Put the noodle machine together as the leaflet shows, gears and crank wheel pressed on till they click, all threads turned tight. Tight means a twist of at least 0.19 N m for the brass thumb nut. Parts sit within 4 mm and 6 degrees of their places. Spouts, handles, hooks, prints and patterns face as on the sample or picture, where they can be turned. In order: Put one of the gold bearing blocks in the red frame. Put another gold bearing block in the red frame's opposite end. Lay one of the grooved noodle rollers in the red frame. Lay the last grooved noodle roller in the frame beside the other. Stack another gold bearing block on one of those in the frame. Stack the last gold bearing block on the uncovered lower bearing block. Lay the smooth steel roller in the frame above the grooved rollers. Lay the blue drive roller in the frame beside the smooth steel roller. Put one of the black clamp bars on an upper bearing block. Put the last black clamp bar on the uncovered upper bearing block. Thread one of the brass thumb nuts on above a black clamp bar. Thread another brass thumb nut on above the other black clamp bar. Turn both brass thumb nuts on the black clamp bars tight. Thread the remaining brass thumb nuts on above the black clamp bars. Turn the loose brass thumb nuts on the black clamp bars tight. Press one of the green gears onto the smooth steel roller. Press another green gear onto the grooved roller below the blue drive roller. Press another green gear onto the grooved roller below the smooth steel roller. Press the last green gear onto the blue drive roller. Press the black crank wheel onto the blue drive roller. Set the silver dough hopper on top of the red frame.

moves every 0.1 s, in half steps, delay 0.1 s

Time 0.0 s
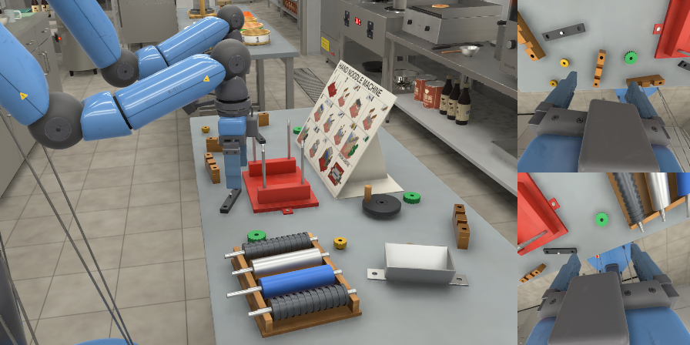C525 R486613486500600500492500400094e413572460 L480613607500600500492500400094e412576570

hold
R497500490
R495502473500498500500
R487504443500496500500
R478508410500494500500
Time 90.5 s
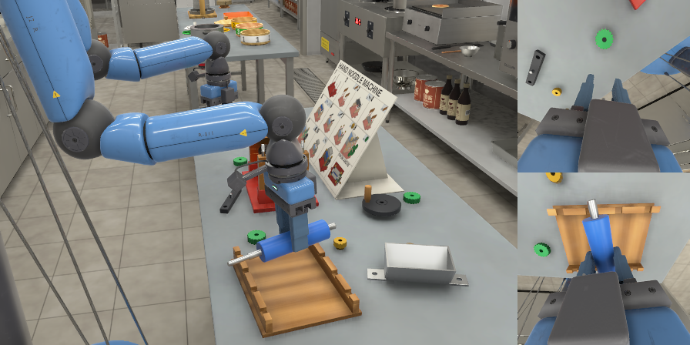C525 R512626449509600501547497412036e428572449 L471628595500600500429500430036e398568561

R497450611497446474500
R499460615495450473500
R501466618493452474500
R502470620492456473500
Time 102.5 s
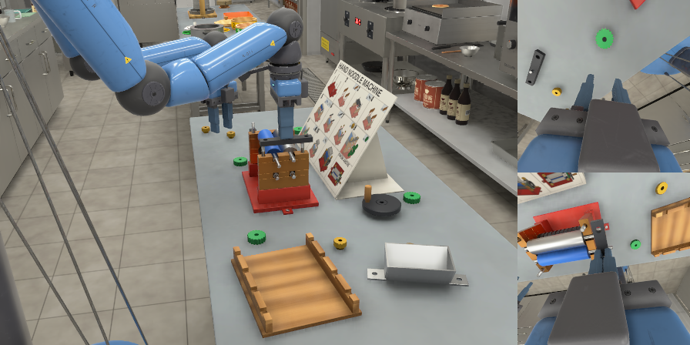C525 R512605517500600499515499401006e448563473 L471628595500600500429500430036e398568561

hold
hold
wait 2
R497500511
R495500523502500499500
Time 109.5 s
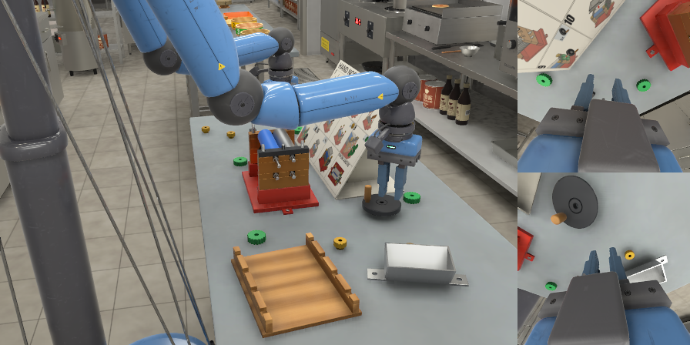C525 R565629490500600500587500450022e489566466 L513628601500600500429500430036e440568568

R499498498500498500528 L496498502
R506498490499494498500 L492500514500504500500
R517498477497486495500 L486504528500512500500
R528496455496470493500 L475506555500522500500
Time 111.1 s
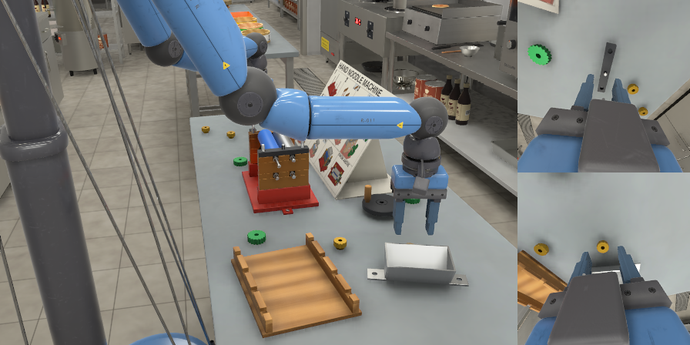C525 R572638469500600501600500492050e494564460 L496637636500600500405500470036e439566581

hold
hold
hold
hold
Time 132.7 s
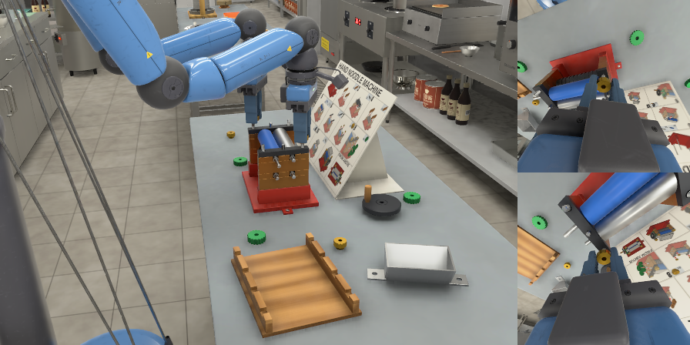C525 R522610526501600501529499596026e455563484 L494610560500600500529500596026e416566561

L495506503
L494506501
L493506499
L494506497
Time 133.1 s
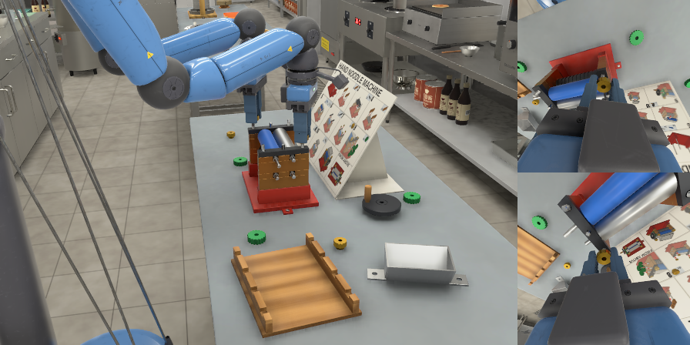C525 R522610526500600501529499596026e455563484 L494610561500600500529500596026e416566561

L495506496
L497504495
L502500495
L503500496
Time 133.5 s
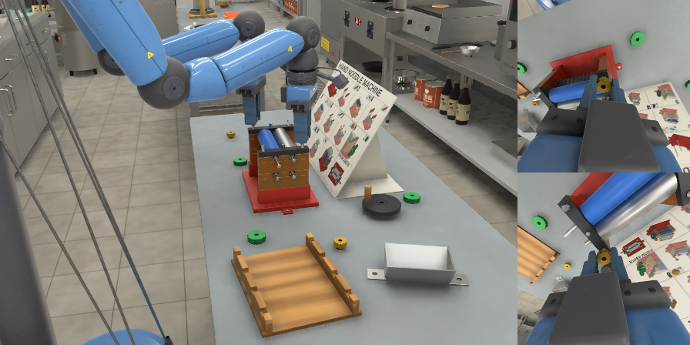C525 R522611526500600501529499596026e455563484 L494611560500600501529499596026e415566561

L505498497
L504498500
L504498500
L503498501
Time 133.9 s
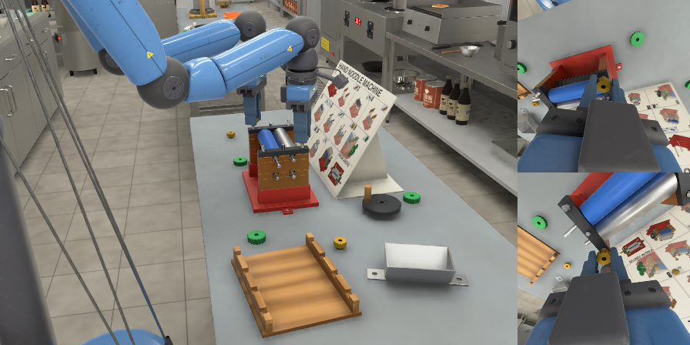C525 R522610526501600501529499596026e455563484 L494611560499600501529500596026e416566561

L501498502
L500498500
hold
hold
R499504498 L500504500
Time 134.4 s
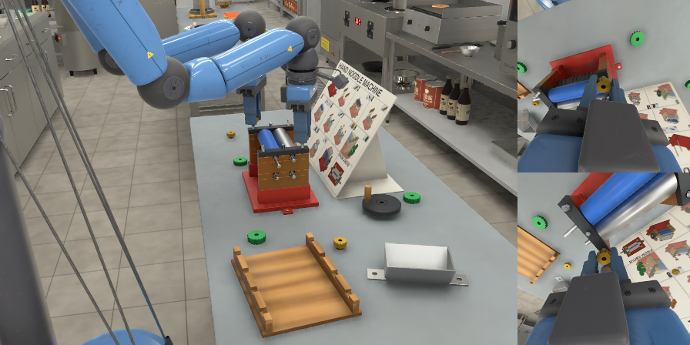C525 R522610526500600501529499596026e455563484 L494611560500600500529500596026e415566561

R499508498 L500508500
R499512498 L500510500
R502510499500508500500 L500510500500508500500
R501506497498548501500 L500504500500548500500
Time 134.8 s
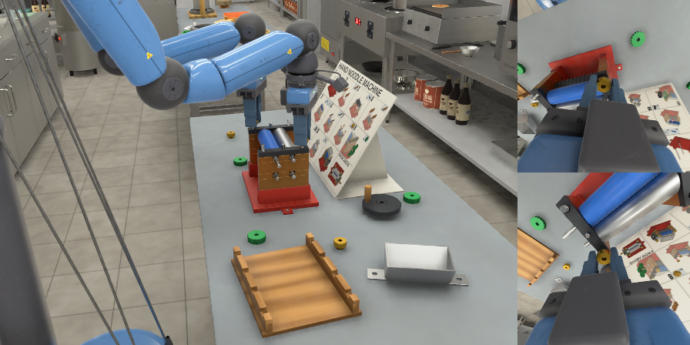C525 R522612526501600501530499595026e455564483 L494613560499600500530500596026e415566561

R501504497498592501500 L500504500500592500500
R501504497498612501500 L500504500500612500500
R501504497498616501500 L500504500500614500500
R501504497498616501500 L500504500500614500500
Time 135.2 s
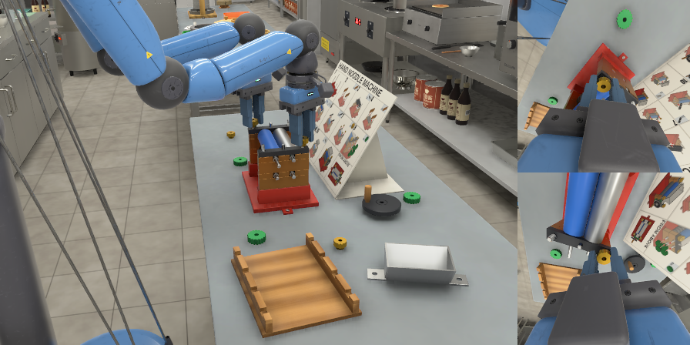C525 R522612526501600500583499556026e455563484 L494613560500600500583500556026e415566561

R501504497498616501500 L500504500500616500500
R501504497500616500500 L500504500500616500500
R501504497500616500500 L499504498500616500500
R501504497501616502500 L499504498500616500500
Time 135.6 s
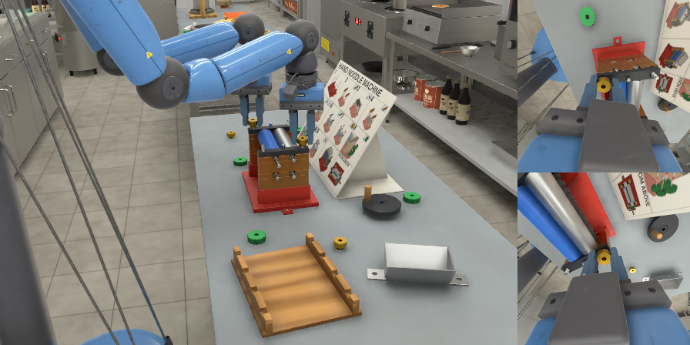C525 R522612526501600500596499473026e455563484 L494613560500600500596500473026e415566561

R501504497501616502500 L500504500500616500500
R501504497501616502500 L498504501500616500500
R501504497500618500500 L498504501500616500500
R501504497500618500500 L498504501500616500500
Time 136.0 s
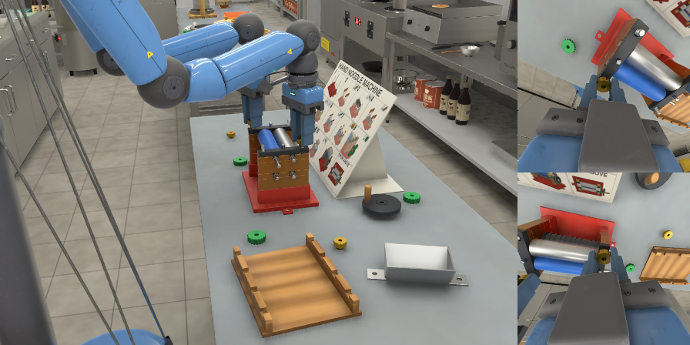C525 R522612526500600500541500409026e455563484 L494613560501600500541500409026e415566561

R501504497501616502500 L498504501500614500500
R501504497500616500500 L498504501500614500500
R501502497500616500500 L498504501500616500500
R501502497500616500500 L498504501501616502500
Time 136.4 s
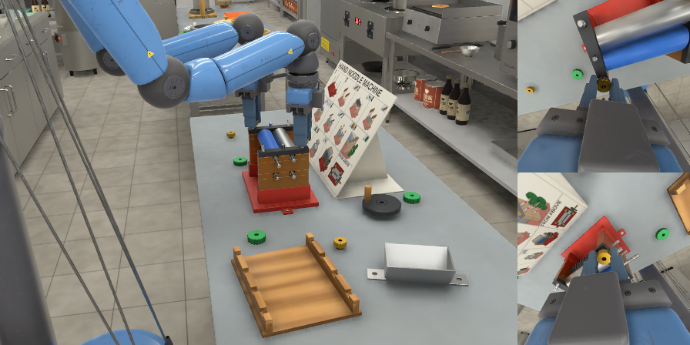C525 R522612526500600500457500410026e456563484 L494613560501600499457500410026e414566561

R501502497500616500500 L498504501501616502500
R501502497500616500500 L498502501501616502500
R501502497500616500500 L498502501500616500500
R501502497500616500500 L498502501500616500500
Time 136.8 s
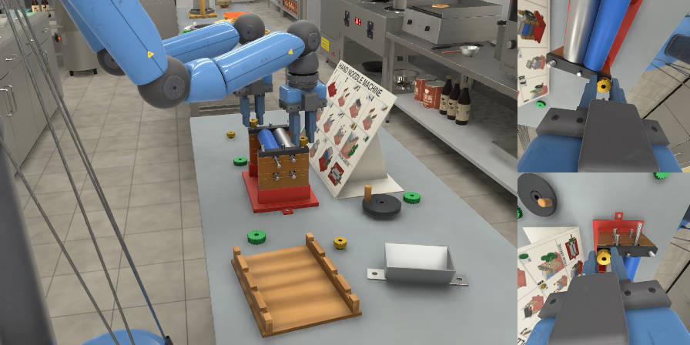C525 R522612526500600500403500475026e455563484 L494613560500600499403500475026e415566561

R501502497500618500500 L500502500501616502500
R501502497500618500500 L500502500503614501500
R501502497500608500500 L500502500500606500500
R501502497500568500500 L500502500500566500500
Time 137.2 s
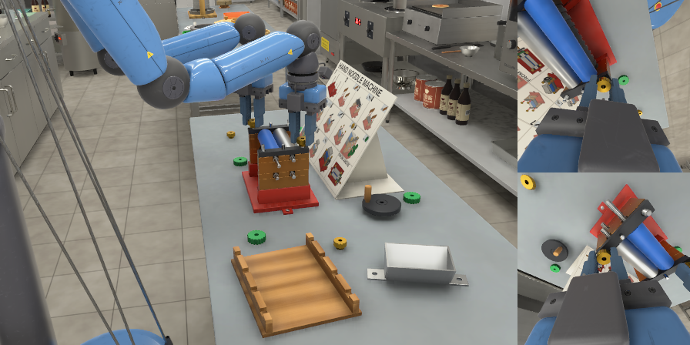C525 R522612526500600500418500558026e455563484 L494613560500600500418500558026e415566561

L500502500500524500500
hold
R501502497500502500500
hold
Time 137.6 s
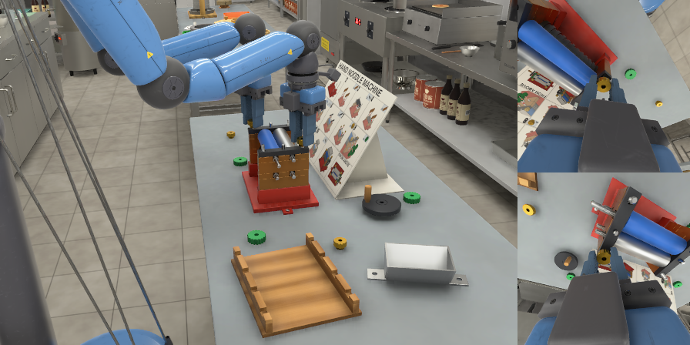C525 R522613526500600501431500572026e455563484 L494613560500600500432500573026e415566561

hold
R501502497500500500510 L500502500500498500510
hold
hold
hold
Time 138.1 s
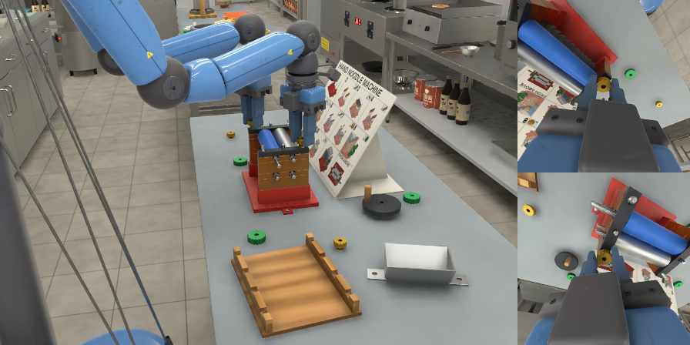C525 R522613526500600500431500573035e455563484 L494613560500600500432500573026e415566561

hold
hold
R500500500500492500500 L498500501500492500500
R498500501500452500500 L498500501500452500500
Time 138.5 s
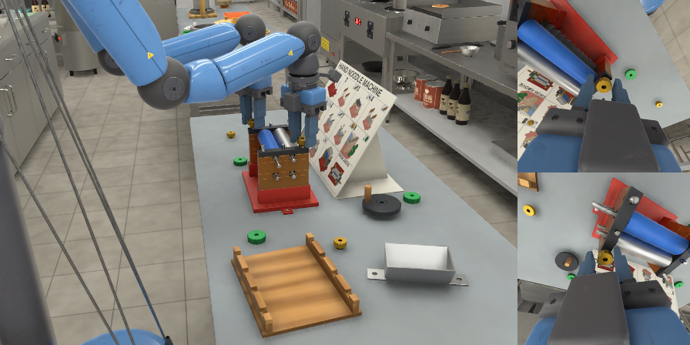C525 R523613526500600500431500572036e455563484 L494613560499600500431500572036e415566561

R500498500500408500500 L500500500500408500500
R500498500500390500500 L500498500500388500500
R500500500500386500500 L500498500500386500500
R500500500500384500500 L499500498500386500500
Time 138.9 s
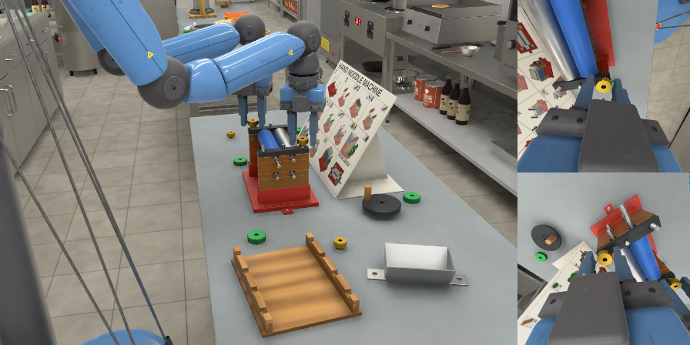C525 R522613526500600500401500513036e455563484 L494613561500600500401500513036e415566561

R500498500500386500500 L499500498501386502500
R498498501500386500500 L500498500501386502500
R498500501500386500500 L500498500500386500500
R499500498500384500500 L498500501500384500500
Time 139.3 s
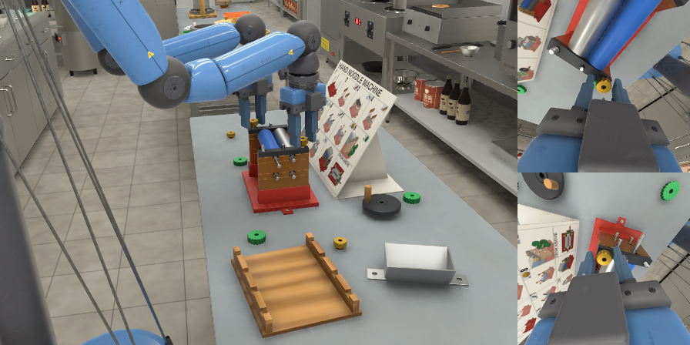C525 R522613526500600500426500433036e455563484 L494613560499600500426499433036e415566561

R499500498500384500500 L497500499500384500500
R500500500500386500500 L499500498502386499500
R500500500500386500500 L500500500500386500500
R500498500500386500500 L500498500500386500500
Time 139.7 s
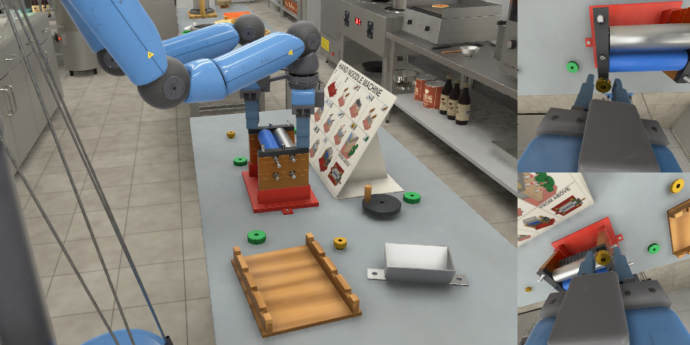C525 R522613526500600500504500400036e455563484 L494613560500600500504500400036e415566561

R500498500500384500500 L500498500500384500500
R500500500500386500500 L499500498500384500500
R500500500500386500500 L500500500500384500500
R500500500500386500500 L500500500500386500500
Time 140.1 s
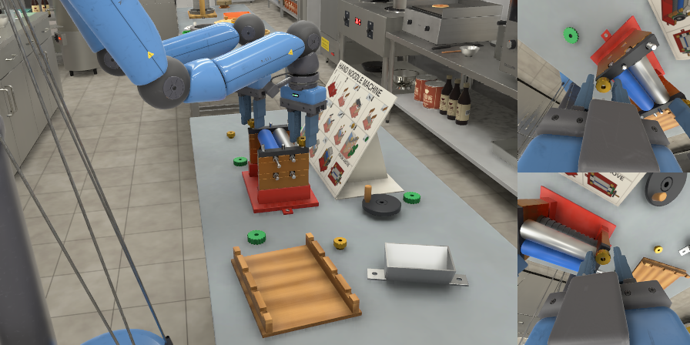C525 R523613526500600500579500439036e455563484 L494613560500600500580500439036e415566561

R500498500500384500500 L500498500500386500500
R500498500500384500500 L497498499500386500500
R500498500499386498500 L497500499500386500500
R497500499499386498500 L500500500500386500500
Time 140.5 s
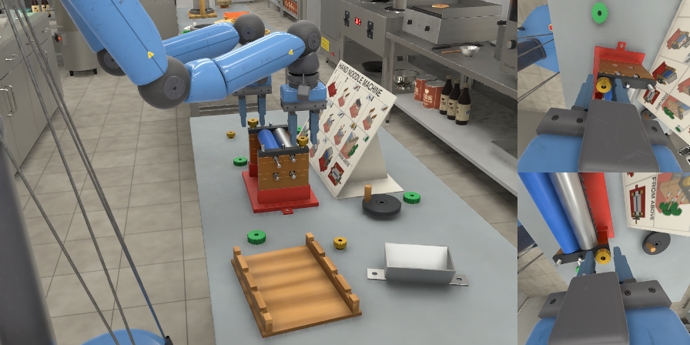C525 R523613526500600500598500522036e455563484 L493613560500600500598500522036e415566561

R497500499500384500500 L500500500500384500500
R500500500500386500500 L500498500500384500500
R500498500500394500464 L499500498500394500464
R500498500500434500500 L500500500502434499500
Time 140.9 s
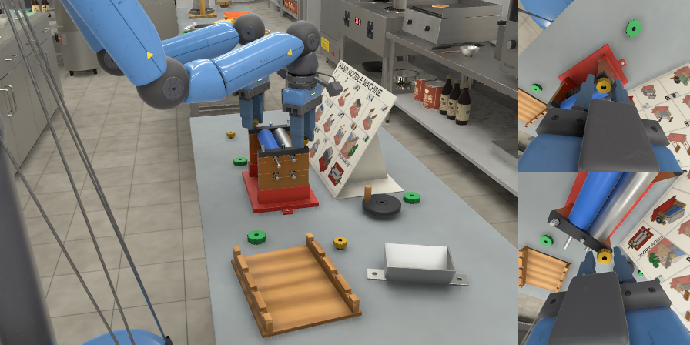C525 R522613526501600500547500588036e455563484 L494613560500600500547500588036e415566561

R500500500500476500500 L500500500502476499500
R500500500 L500498500500496500500
hold
hold
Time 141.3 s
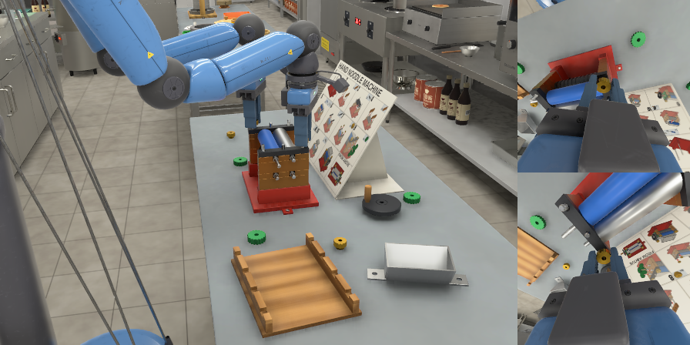C525 R523613526500600500528500596026e455563484 L494613560500600500528500596026e414566561

R499500498500510500500 L497498499500508500500
R499500498500550500500 L497498499500550500500
R499500498500592500500 L499498498500592500500
R499500498500610500500 L499500498500610500500
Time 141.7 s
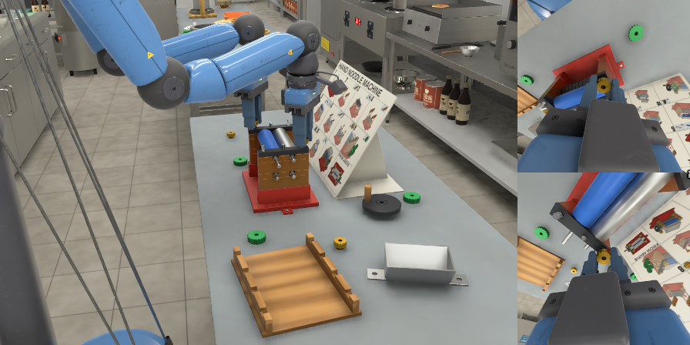C525 R523613526501600500552499585026e455563484 L494613560500600500552500585026e414566561

R499500498500614500500 L499500498500614500500
R499500498500614500500 L499500498500616500500
R500500500500614500500 L499500498500616500500
R500500500500616500500 L499500498500614500500
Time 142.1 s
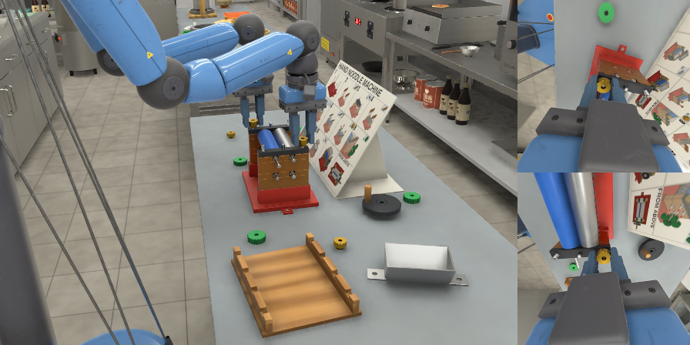C525 R522613526500600500599500516026e455563484 L494613560500600500599500516026e414566561

R502500499500616500500 L497500499500614500500
R502500499500614500500 L497500499500616500500
R502500499500614500500 L497500499500614500500
R502500499500616500500 L497500499500614500500
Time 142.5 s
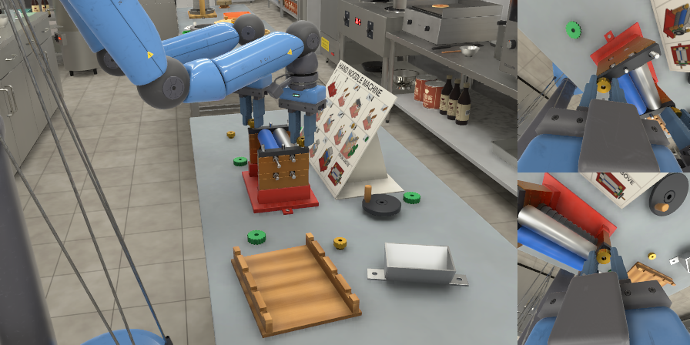C525 R522613526500600499576500435026e455563484 L494613560500600500576500434026e414566561

R504500498500616500500 L497500499500616500500
R504500498500616500500 L497500499500616500500
R504500498499614498500 L497500499501614502500
R504500498499614498500 L497500499501614502500
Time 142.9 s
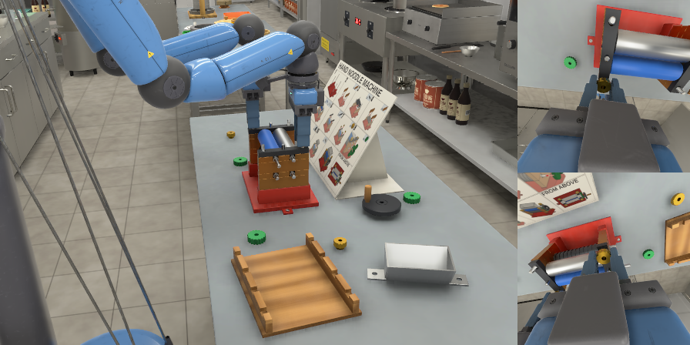C525 R522613526499600500498500400026e455563484 L494613560501600500498500400026e414566561

R503500496499616498500 L497500499500616500500
R503500496499616498500 L497500499500616500500
R503500496499616498500 L497500499501614502500
R503500496500616500500 L497500499501614502500
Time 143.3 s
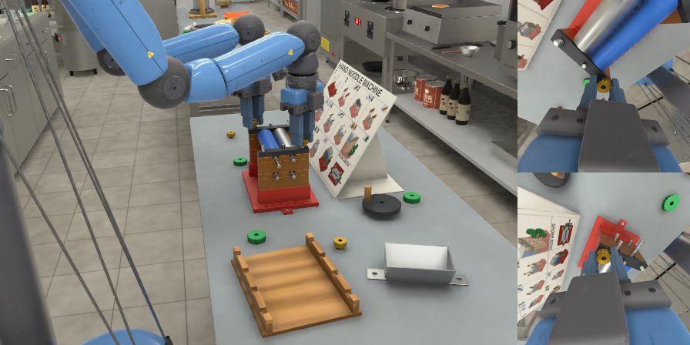C525 R522613527499600500422500437026e455563484 L494613560500600499422500437026e414566561

R502500495500614500500 L497500499500614500500
R502500495497614499500 L497500499500614500500
R502500495498616501500 L497500499500616500500
R502500495500616500500 L497500499502616499500
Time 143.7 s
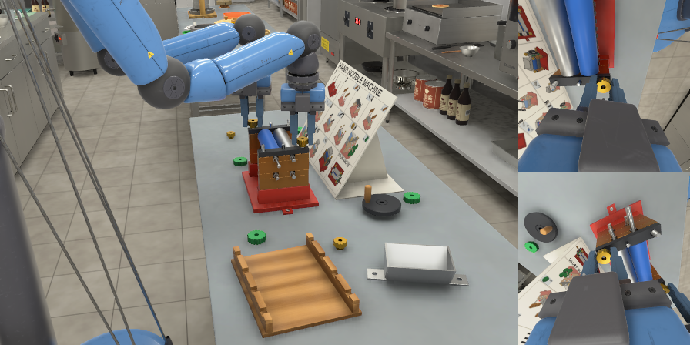C525 R522613527500600501402499519026e455563484 L494613560500600500402500519026e415566561

R500500496500606500500 L497500499502606499500
R500500496498566501500 L497500499500566500500
R500500496498524501500 L497500499500524500500
hold
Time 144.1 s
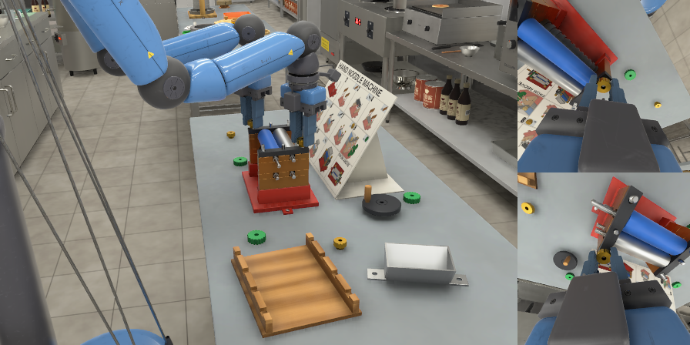C525 R523613527500600501431499572026e455563484 L494613560500600500431500573026e415566561

hold
R500500496500500500510 L497500499500498500510
hold
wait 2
R499500498500498500500
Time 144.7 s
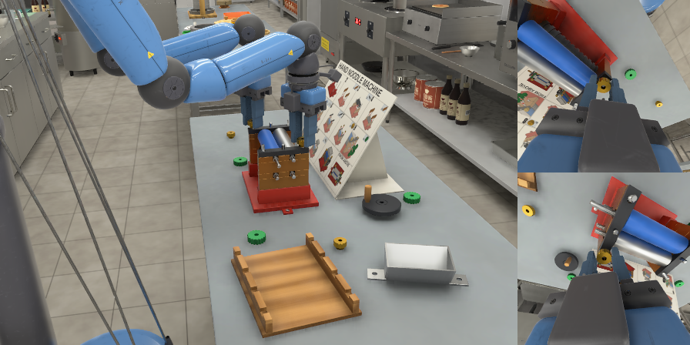C525 R523613526500600501432499573036e455563484 L494613560500600500432500573026e415566561

hold
hold
hold
R499498498500492500500 L500498500500492500500
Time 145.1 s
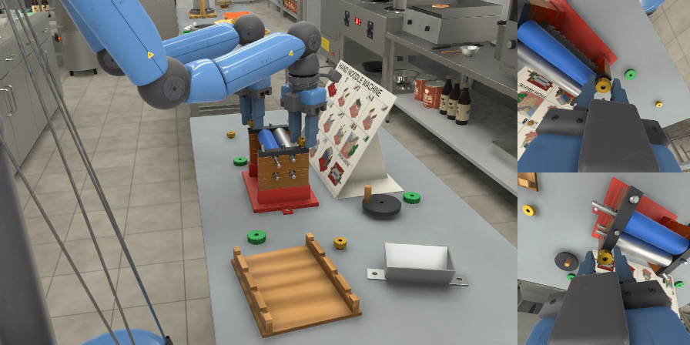C525 R523613526500600501432499573036e455563484 L493613560500600500431500573036e414566561

R500498500500452500500 L500498500500452500500
R500500500500408500500 L502500499500408500500
R500500500500388500500 L500500500500388500500
R500500500500386500500 L500498500500386500500
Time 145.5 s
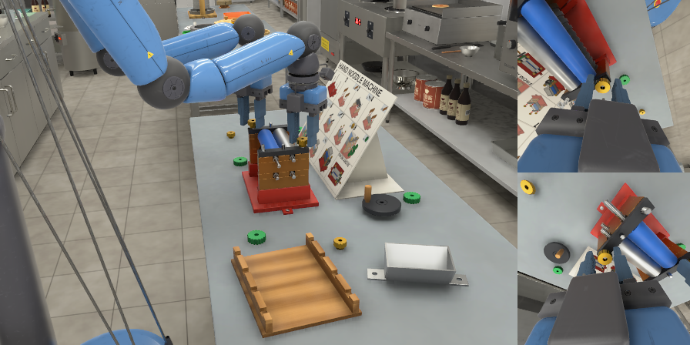C525 R523613526500600500410499544036e455563484 L493613560500600500410500544036e414566561

R498498501500386500500 L500498500500386500500
R498498501500384500500 L500500500500384500500
R499500498500386500500 L500500500500384500500
R499500498500386500500 L500500500500386500500
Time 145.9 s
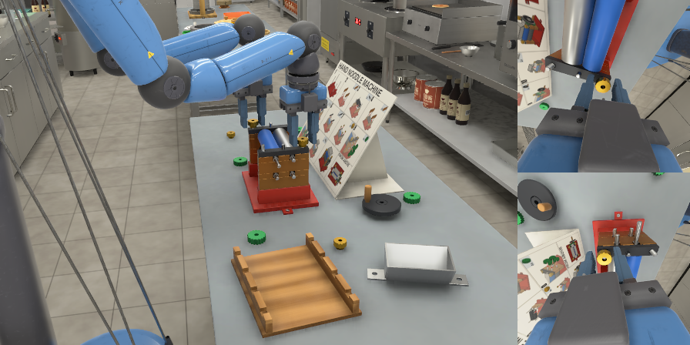C525 R522613526500600500409500459036e455563484 L494613560500600500409500459036e415566561

R500500500500384500500 L500500500500386500500
R500500500500384500500 L500500500500384500500
R500498500500386500500 L497498499500384500500
R500498500500386500500 L497498499500386500500
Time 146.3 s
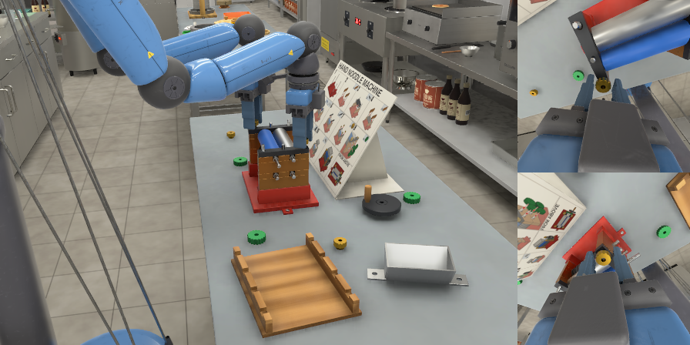C525 R523613526500600500472500404036e455563484 L494613560500600500472500404036e415566561

R500500500500386500500 L500500500500386500500
R500500500500386500500 L500500500500386500500
R500500500500384500500 L500500500500384500500
R500500500500384500500 L500500500500384500500
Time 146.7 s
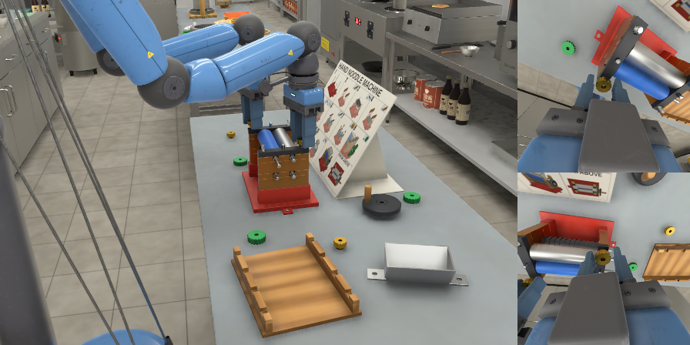C525 R523613526500600500555500417036e455563484 L493613560500600500556500417036e414566561

R498500501500384500500 L500498500500386500500
R498498501500386500500 L500498500500386500500
R500498500500386500500 L500500500500384500500
R500500500500384500500 L500500500500384500500
